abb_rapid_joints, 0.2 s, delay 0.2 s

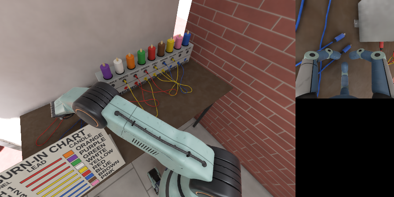R joints -38 60 64 131 -62 1, 569 273 30, 34 -49 -80, -48 -83 30, 24, tips 0 -20 132, 18 10 133, -17 10 132. Torso joints 270. Base. Head -28 54. Camera 38 176 710, 52 -28 -81, -47 -88 0
MoveAbsJ [-37.5,60.3,63.9,131.1,-62.1,1.0], vmax, fine, tool0;
g_MoveTo 24.3;
Set_thumb [0.0,-20.2,132.4];
Set_index [17.6,10.1,132.6];
Set_middle [-17.3,10.0,132.2];
Set_torso [270.4];
Set_base [0.0,0.0,0.0];
Set_head [-27.9,53.8];

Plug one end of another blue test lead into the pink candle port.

MoveAbsJ [-35.7,63.3,61.7,130.4,-60.7,1.1], vmax, fine, tool0;
g_MoveTo 24.8;
Set_thumb [0.0,-20.8,132.5];
Set_index [17.2,10.0,132.4];
Set_middle [-18.3,10.0,132.4];
